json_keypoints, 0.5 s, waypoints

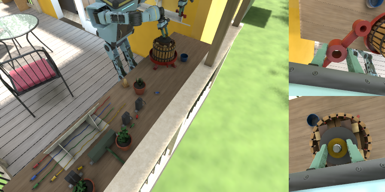R 461 118 323, 40 2 -92, 1 -100 -1, 47. L 434 466 386, 0 -1 -100, 0 -100 1, 46. Base. Camera 1121 -1160 1168, -36 51 -78, 82 58 0
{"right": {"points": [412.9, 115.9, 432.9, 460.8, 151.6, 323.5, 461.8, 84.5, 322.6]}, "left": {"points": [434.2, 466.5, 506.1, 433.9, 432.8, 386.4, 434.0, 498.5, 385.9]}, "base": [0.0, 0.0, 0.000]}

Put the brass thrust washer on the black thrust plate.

{"right": {"points": [413.0, 117.3, 418.9, 460.7, 159.1, 309.1, 461.8, 77.0, 309.0]}, "left": {"points": [433.3, 465.3, 508.0, 432.9, 436.7, 388.2, 433.1, 492.5, 387.8]}, "base": [0.0, -0.3, 0.000]}
